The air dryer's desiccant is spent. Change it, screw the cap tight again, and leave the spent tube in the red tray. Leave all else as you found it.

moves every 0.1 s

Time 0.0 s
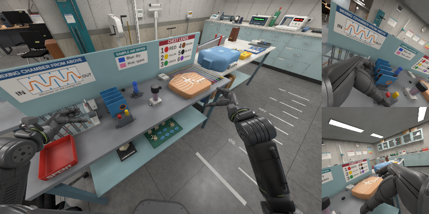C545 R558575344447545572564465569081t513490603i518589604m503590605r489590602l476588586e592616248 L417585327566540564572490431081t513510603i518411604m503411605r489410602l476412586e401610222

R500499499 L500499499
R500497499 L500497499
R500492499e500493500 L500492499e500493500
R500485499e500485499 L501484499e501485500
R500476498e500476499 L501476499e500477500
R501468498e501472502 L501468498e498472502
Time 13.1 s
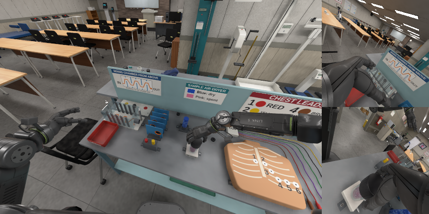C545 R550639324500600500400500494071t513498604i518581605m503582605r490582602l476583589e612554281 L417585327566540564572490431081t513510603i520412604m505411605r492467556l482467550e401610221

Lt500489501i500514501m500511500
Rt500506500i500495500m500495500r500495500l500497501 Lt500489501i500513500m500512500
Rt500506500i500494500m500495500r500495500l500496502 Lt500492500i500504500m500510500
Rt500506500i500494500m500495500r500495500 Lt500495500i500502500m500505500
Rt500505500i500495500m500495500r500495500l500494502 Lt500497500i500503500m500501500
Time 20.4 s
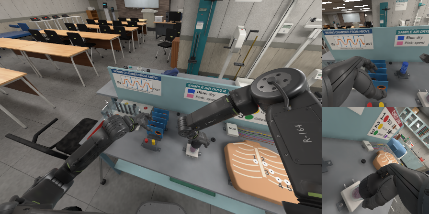C545 R550639323500600500600500497068t513499605i518580606m503579606r490580602l477577591e574540305 L487612335560580506509500400055t513494605i520427605m505426605r492466556l482467550e408611268

R499498501501577499500
R499499500500577500500e504516501
R500499500500576500500
R500499500500575500500e518514496
R501499500500575500500
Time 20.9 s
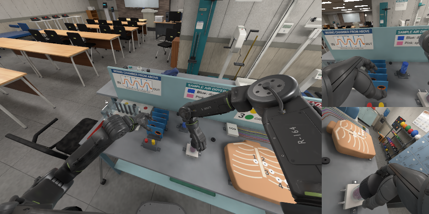C545 R549638323500600500549500413068t513499605i518580606m503579606r490580602l477577591e574545305 L487612335560580506509500400055t513494605i520427605m505426605r492466556l482467550e408611268

R500499500500576501500
R500499499500576501500
R501499500500576501500e548510479
R501500499500576500500e557516471
R501500499500576500500e562520463 Le500500501
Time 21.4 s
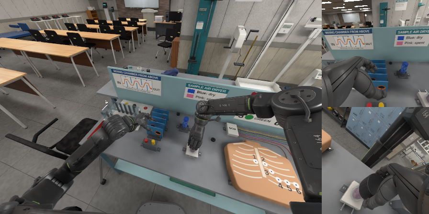C545 R549639323501600500451501413068t513499605i518580606m503579606r490580602l477577591e589549299 L487612335560580506509500400055t513494605i520427605m505426605r492466556l482467550e408611268

R502499499500576500500e563520455
R502499500500574501500
R502498500501566501500
R501498500501554501500e532500468
R499498499501535502500
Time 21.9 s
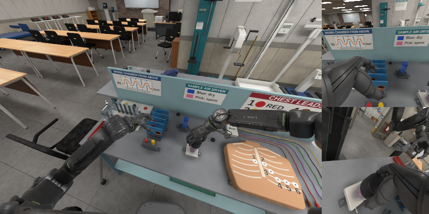C545 R549639324501600500401501483068t513499605i518580606m503579606r490580602l477577591e609553284 L487613335560580506509500400055t513494605i520427605m505426605r492466556l482467550e407611268

R499498499501519502500
hold
hold
hold
hold
Rt500503500i500499500m500498500r500497500l500497501
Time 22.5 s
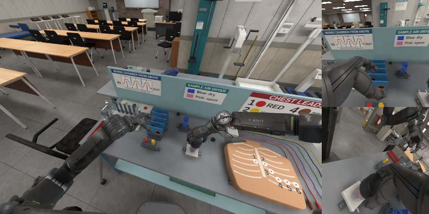C545 R549638324499600500400499494067t513500605i518580606m503579606r490580602l477577591e612553281 L487612335560580506509500400055t513494605i520427605m505426605r492466556l482467550e407611268

Rt500505500i500496500m500495500r500495500l500495501
Rt500505500l500495500
Rt500505500i500497500m500495500r500495500l499498499
Rt499505500i500497500m500495500r500495500
Rt499505500i500496500m500495500r500495500
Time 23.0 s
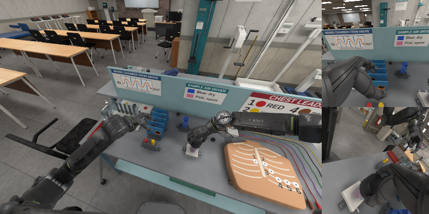C545 R549638324499600500400499494054t513507605i518574606m503572606r490572602l477570592e612553281 L487612335560580506509500400055t513494605i520427605m505426605r492466556l482467550e407611268

Rt500504500m500498500r500495500l500497499
Rt500499500i500496500m500500499r500495500l500495500
Rt500499500r500495500l500494500
Rt500509500m500497500r500499500l500502500
Rt501519498i499493500m500494500
Rt502526495i499488499m500492499
